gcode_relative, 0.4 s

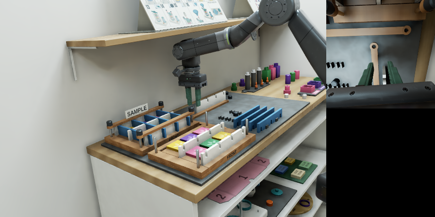R 626 291 64, -1 0 -100, 90 43 -1, 32. Base. Camera -386 845 414, 88 -36 -30, -40 -91 -9

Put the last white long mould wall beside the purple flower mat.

G91 G1 X6.4 Y2.7 Z-0.2 A0.4 B0.0 C-2.1 S31.6
